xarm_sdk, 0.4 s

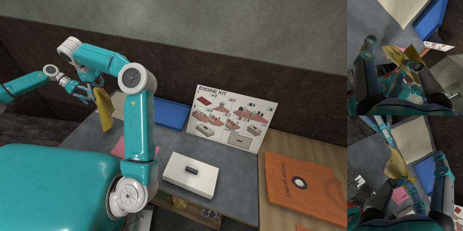R 479 37 329, 34 4 -94, 11 -99 -1, 0, tips 0 -3 124, 75 0 122, 0 10 124, -75 0 122. L 534 158 190, -13 -78 -61, 97 -22 8, 0, tips 0 7 126, 75 0 121, 0 -5 127, -76 0 122. Base. Camera -98 -379 782, 69 6 -72, 11 -99 3
right.set_servo_cartesian([479.0, 37.3, 328.5, -179.7, -19.8, 6.4])
right.set_gripper_position(0)
right.move_thumb(0.0, -3.4, 123.7)
right.move_index(75.2, 0.0, 122.1)
right.move_middle(0.0, 9.9, 123.8)
right.move_ring(-75.3, 0.0, 122.1)
left.set_servo_cartesian([534.1, 158.1, 189.9, 172.7, 52.1, 71.6])
left.set_gripper_position(0)
left.move_thumb(0.0, 6.8, 125.6)
left.move_index(75.4, 0.0, 121.5)
left.move_middle(0.0, -4.9, 127.4)
left.move_ring(-75.5, 0.0, 121.9)
base.move(0.0, 0.0, 0.0)

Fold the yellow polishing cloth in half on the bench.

right.set_servo_cartesian([485.8, 33.6, 315.2, -179.7, -19.7, -0.2])
right.move_thumb(0.0, 9.5, 115.8)
right.move_index(76.0, 0.0, 121.6)
right.move_middle(0.0, -9.8, 111.7)
right.move_ring(-75.5, 0.0, 121.6)
left.set_servo_cartesian([536.4, 185.2, 214.3, 171.5, 38.7, 71.9])
left.move_thumb(0.0, -10.9, 114.8)
left.move_index(75.5, 0.0, 121.4)
left.move_middle(0.0, 20.6, 112.9)
left.move_ring(-75.8, 0.0, 122.0)
base.move(0.1, 0.0, 0.0)
